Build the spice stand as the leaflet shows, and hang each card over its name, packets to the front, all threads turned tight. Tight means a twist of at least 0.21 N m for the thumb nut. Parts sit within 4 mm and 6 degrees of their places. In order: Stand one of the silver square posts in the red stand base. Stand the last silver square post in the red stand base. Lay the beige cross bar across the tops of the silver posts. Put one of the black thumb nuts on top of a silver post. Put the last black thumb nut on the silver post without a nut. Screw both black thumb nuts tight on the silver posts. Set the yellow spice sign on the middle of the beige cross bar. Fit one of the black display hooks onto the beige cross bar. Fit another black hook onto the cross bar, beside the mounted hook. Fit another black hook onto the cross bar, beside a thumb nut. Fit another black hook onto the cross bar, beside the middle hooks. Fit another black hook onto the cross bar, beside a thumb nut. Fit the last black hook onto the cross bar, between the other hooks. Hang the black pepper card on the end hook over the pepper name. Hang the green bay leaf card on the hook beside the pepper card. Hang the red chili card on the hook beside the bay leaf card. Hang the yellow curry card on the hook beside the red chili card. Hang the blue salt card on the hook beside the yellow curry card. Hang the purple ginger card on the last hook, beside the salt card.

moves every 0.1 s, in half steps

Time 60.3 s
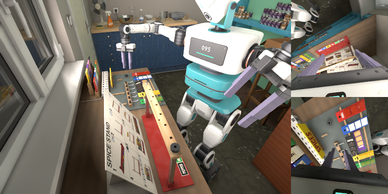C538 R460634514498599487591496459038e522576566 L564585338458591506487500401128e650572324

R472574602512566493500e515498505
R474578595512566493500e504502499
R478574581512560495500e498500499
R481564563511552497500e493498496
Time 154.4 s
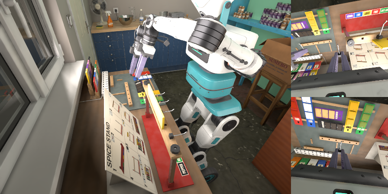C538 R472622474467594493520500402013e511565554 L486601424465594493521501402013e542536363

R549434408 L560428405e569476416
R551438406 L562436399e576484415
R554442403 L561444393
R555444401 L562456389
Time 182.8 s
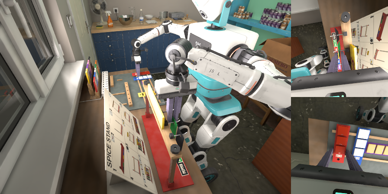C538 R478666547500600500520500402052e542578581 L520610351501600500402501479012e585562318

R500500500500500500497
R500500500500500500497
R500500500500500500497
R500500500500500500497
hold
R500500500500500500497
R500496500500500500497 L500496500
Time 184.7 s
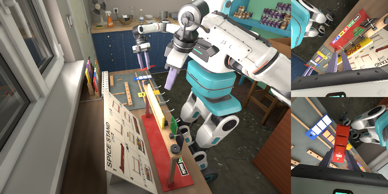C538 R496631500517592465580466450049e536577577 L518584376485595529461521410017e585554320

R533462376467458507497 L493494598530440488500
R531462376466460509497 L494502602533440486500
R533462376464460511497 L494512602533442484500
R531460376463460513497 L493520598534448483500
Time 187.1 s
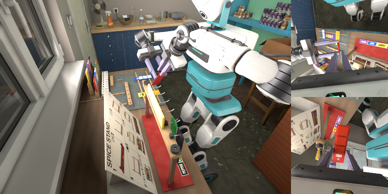C538 R516604425537558427589500545049e505587545 L514594418474581552536558427017e577552323

L493532519501500502497
L497518512501502502497
hold
L500500500500500500497
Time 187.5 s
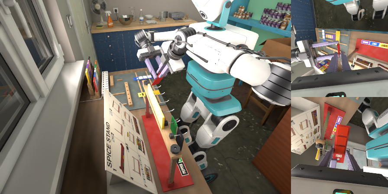C538 R516604425537558427589500545049e505587545 L514598420473581553535559427011e575553323

hold
L500500500500500500497
hold
L500500500500500500497
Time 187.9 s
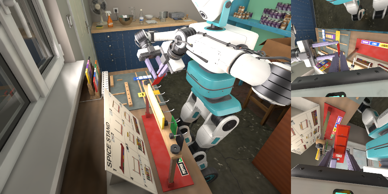C538 R516604425537558427589500545049e505587545 L514598420473581553535559427007e575553323

hold
hold
R499500502500500500510
R499500502500500500509
L501500498
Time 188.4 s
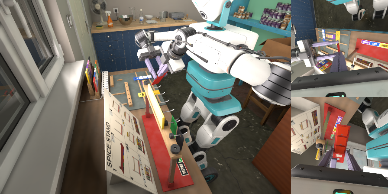C538 R516604425537558427589500545059e505587545 L514598420473581553535559427001e575553323

hold
R498496501
R491484518
R483474539503502497500e511478526 L501500498498500499500
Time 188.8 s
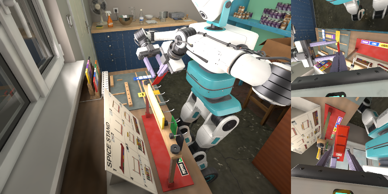C538 R515603427537558427589500545058e506587546 L514598420473581553535559427001e575553323

R480484548513510491500 L507496491495508503500
R484502550525520484500 L514492479490516506500
R488522551537528479503 L522488465483524510500
R487536554543534479500 L529484454477534514500e527492493
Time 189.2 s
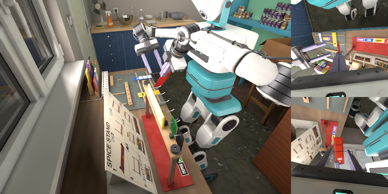C538 R511603438534566433594484531058e509581552 L517596415475584549524554420001e577553322

R484546556545540479500 L535486441473544515500
R484552556543544479500 L538488432469550514500
R484558551543546481500 L535494429469554514500
R482562549542546485500 L531500428469556514500
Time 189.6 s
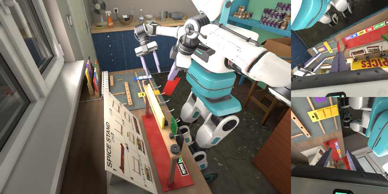C538 R507616451524583449592464486061e511576556 L525593399482591537481534408001e584554320

R481566545541548487500 L524510428470556512500
R482568543541550489500 L517516430471558508500
R482570541538552492500 L510520434471560506500e507502498
R481572538537554496500 L505522439472560505500
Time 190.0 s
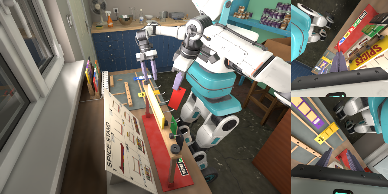C538 R503631460515593468575468442061e510575555 L529597385489597523441512421001e587556319

R480576536536556498500e488498484 L502524442472560503500
R480578534533556501500 L495526445475560501500
R479576531530556504500 L491524450478558498500
R480574528528554506500 L489522457480556497500
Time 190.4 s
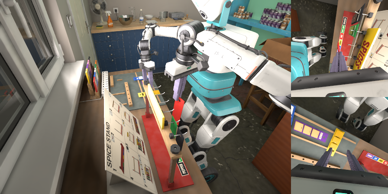C538 R499648468504599487544486411061e508577551 L528602373496599510412501453001e585557319

R483566524526548505500 L489518466482548497500
R486554519520538503500 L491514473486538498500
R491546510512524503500 L493510481490526497500
R496538505506512502500 L495506488494516498500
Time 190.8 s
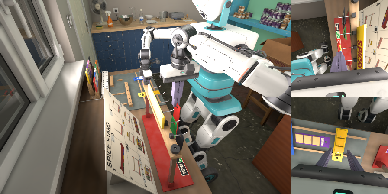C538 R496659471500600499521499402061e505581546 L526605368500600501403500477001e581558320

R499522502
L501500498
R500500500
hold
hold
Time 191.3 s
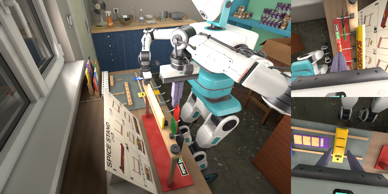C538 R496661471500600500520500402061e505582545 L526605367500600501402500479001e581558320

L494502500498500499500
L490504499496500499500
L486508498
L484510498
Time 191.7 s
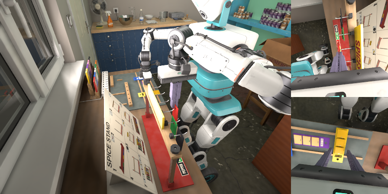C538 R496661471500600500520500402061e505582545 L524606367500600499402500479001e579558320

L482512497e493498502
L480512497e491498504
L478508496e488498505
R500504500 L476506495
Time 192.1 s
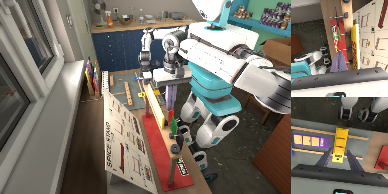C538 R496661471500600500520500402061e505582545 L519608366501600499402500479001e577558321

R499518502 L485508496
R499530502499500502497e501508498 L494510498500500500511
R499522502e499502496 L500506500
hold
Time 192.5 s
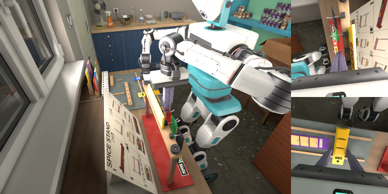C538 R496666471499600500520500402061e505583545 L517610366501600499402500479005e575558322

hold
R500500500500500500497
R500500500500500500497
R500500500500500500497
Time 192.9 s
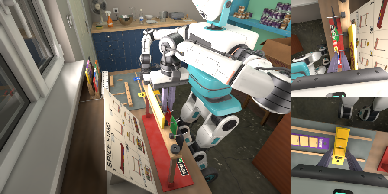C538 R496666471499600499520500402055e505583545 L517610366501600499402500479012e576558322

R500500500500500500497
R500500500500500500497
R500500500500500500497
R500500500501500498497
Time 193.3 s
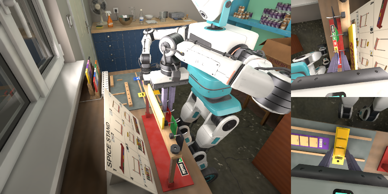C538 R496666471499600499520500402050e505583545 L517610366500600499402500479012e576558322

hold
R500496500500500500497 L500496500
R500476500499500502497 L500472500
R501452498498496499497 L499448502502496501505
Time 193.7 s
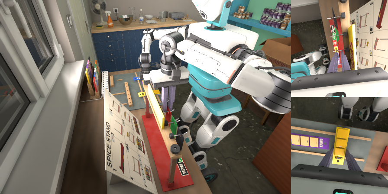C538 R496664471500600500520500402049e505582545 L517608366501600499402500479012e575557322

R502446492492484498497 L500444508505480504500
R506450485485470494497 L500454516511464505500
R511448476479456494497 L500462529517450505500
R515440469474448495497 L499466539522442504500e515488498
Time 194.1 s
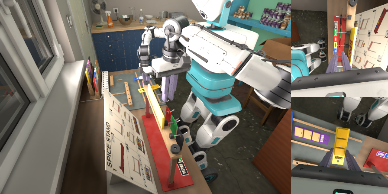C538 R497653469503600492536491407049e507578549 L517598368497600505408499460017e577555322

R519434462470444496497 L499472548522438502500e515486498
R521432454468444497497 L499478554525436501500
R523432446467444499497 L500482558526436497500
R527432441464444502497 L499486562528438495500
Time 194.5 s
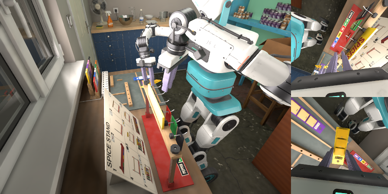C538 R502637458514594470573470439049e508577552 L517592381490597521441511420017e579552322

R529434440463446506497 L498490566529438494500
R530436438462448510497 L498490568530438490500
R528442437459450511497e496504493 L498492568532440488500e506494500
R525446441459452513497 L497496570533442486500
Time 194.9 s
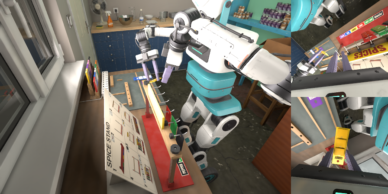C538 R508623445524584452591464482049e507577550 L517590396483592535484533407017e580552322

R522450444458454517497 L497498570533444484500
R521454448455456521497 L498498568532446484500
R518458451455460521497 L498498558527454485500
R516460457457464521497 L497498547522464488500
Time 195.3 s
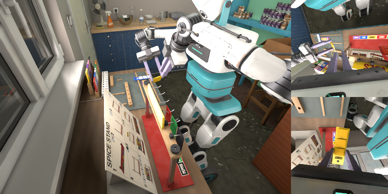C538 R513613433532570436595479523049e506582548 L516589410477585547524552418017e579551322

R512468464464470519497 L497500532517476492500
R509476474470476517497 L498500520512484495500
R507482483480484511497
R505488489488490507497
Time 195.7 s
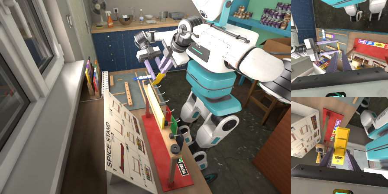C538 R515607427537559428590497543049e506587547 L516589415474582551537557427017e578551322

R502494494493496504497
R499500498498500501497
R500502500500500500497
R500500500501500498497
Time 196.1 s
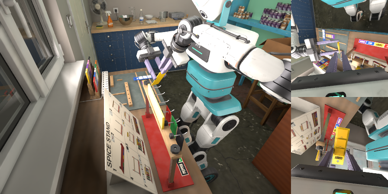C538 R515606426537557427589501545049e506588546 L516589415474582551537557427017e579551322

R500500500501500498497
R499500502500500500497 L499502502
R500500500500500500497 L494518513e493496504
R500500500500500500497 L490536522e484500506
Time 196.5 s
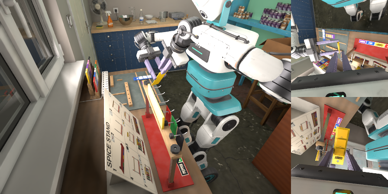C538 R515606427537557427589500545049e506588546 L516590415474582551537557427017e578551323

R500500500500500500497 L489540524501502502500e482506505
R500500500500500500497 L492534521501502502497
R500500500500500500497 L497518512
R500500500500500500497
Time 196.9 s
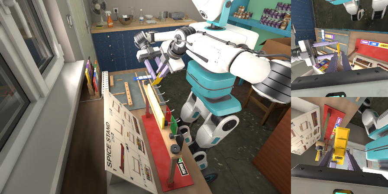C538 R515606426537557427589500545049e506588546 L514598420473581552536558427014e574552324

R500500500500500500497 L500500500500500500497
R500500500
R500500500500500500497 L501500498500500500497
R500500500500500500497
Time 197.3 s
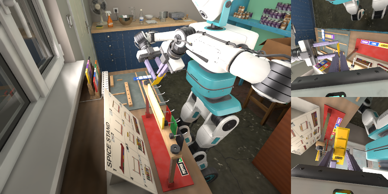C538 R515606427537557427589500545049e506588546 L514598420473581552536558427007e574552324

L500500500500500500497
hold
hold
R500500500502500501510
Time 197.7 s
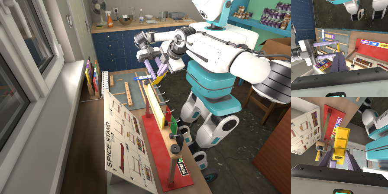C538 R515606426537557426589500545049e506589547 L514598420473581552536558427001e575552324

R500500500502500501509
hold
hold
hold
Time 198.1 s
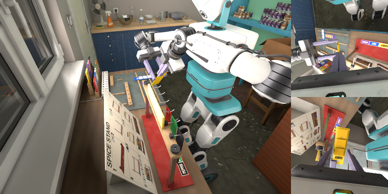C538 R515606426537557427589500545059e506588546 L514598420473581552536558427001e575552324

hold
R499498504
R490486522
R478474542502502499500e513480529 L500500500500502500500
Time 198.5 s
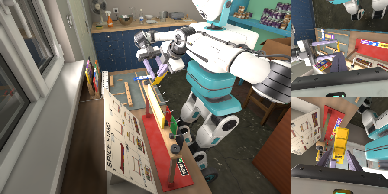C538 R514605428537557427589500545058e507588548 L514598420473581552536558427001e574552324

R464478561515510492500e515468535 L504500495495508503500
R454492574527520485503 L509500490490516506500
R447508591537530479500 L513498483485526510500
R444520605542536476500 L517498476478534512500
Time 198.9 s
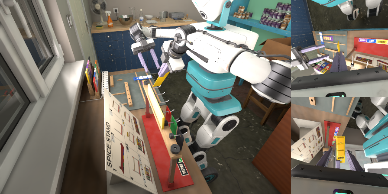C538 R505603444533566433594484530061e511581556 L515598418476584549524554419001e575552324

R446532612544540477500 L523498469473542515500
R452542613545544479500e531476538 L526498466470550517500
R457552615545546481500e535480539 L525500461469554514500
R461558616544548483500e534486534 L524500459470556512500
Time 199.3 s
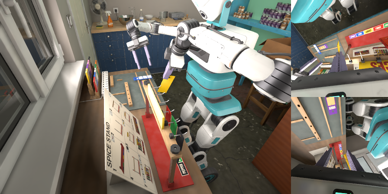C538 R494611469525581447593465490061e518576564 L521597410481591538487536408001e575551324

R466566615541548487500 L520502458470556512500
R469568612540550490500 L519502455470556510500
R474572609540552492500 L515504452473558507500e499496502
R474576607537552494500 L512506449474560505500e499496502
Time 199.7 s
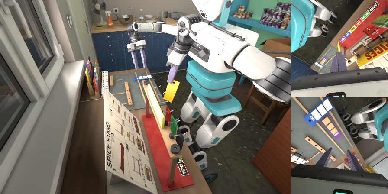C538 R488624491517591463580465451061e527576572 L525598402487596526451516415001e575551324

R477580604534552497500 L506512448474560503500e495502503
R480580602533554501500 L500516448475560501500e489506503
R481582597532554503500 L493520450478558498500e484506506
R483582589530552504500 L490522454480556497500
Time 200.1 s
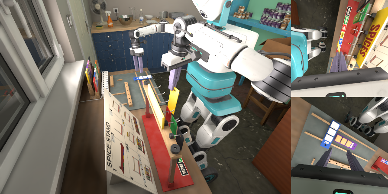C538 R483644516507599485548483414061e534577576 L525601389495599511415501448001e574552324

R486574571525546507500 L487522463482548497500
R488562551521538508500 L489516474487538496500
R492550529513524506500 L492512483490526497500
R496540513506512502500 L495508488494516498500
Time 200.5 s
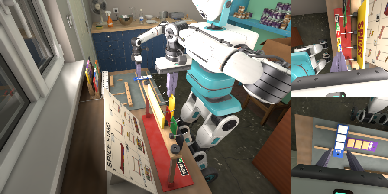C538 R480658528500600499522499402061e536579577 L523605383500600502403500475001e570553325

R499524504502504501500 L498504493496508499500
hold
hold
hold
hold
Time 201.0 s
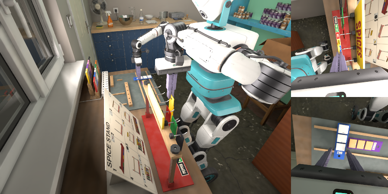C538 R480661529500600500520500402061e536579577 L522605382500600500402500479001e570553325

hold
R501498498
hold
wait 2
L490506499
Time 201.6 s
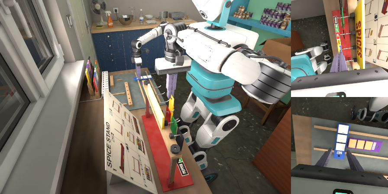C538 R480661528500600500520500402061e536579577 L522605382500600500402500479001e570553325

L478514496
L474516495500502500500
L477514494
L479510494
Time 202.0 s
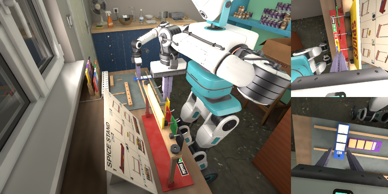C538 R480661528500600500520500402061e536579577 L518608381500600500402500479001e567555326

R500502500 L477506494
R501516498 L484508498
R501528498500500500497 L494510500499500502511
R501520498 L500506500
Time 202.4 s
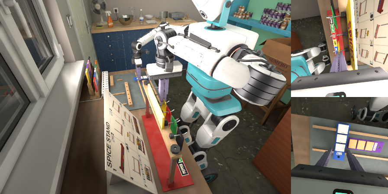C538 R480664528500600500520500402061e535580577 L514610381500600500402500479001e566556327

hold
R498502499500500500497
R499502498500500500497
hold
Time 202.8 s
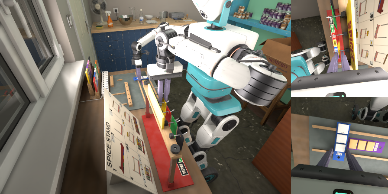C538 R480665528500600500520500402055e535580577 L514610380499600500402500479012e566556327

R500502500500500500497
hold
R500502500500500500497
hold
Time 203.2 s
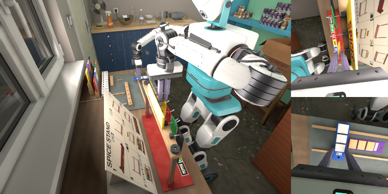C538 R480665528500600500520500402050e535580577 L515610380500600500402500479012e566556327

R500502500500500500497
hold
R500498500500500500497 L500496500
R500476500500500500497 L500472500
R501450496498496499497 L499448502502494501505e502474507
